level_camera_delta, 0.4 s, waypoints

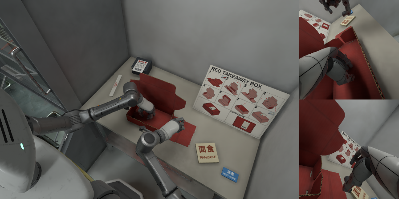R 132 899 447, 46 84 31, 69 -55 47, 27, tips 15 21 122, 17 81 123, 7 47 80, -11 44 71. L -44 1006 580, -13 99 3, -96 -13 24, 22, tips 16 -32 134, 25 -70 135, 6 -70 135, -12 -70 132. Base. Camera 1827, -2 82 58, 100 2 0

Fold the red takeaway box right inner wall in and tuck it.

R514515488494498508499t500500500i500501501m499500500r500500499 L496514499500500503508t500500500i504484503m500500500 B500500500
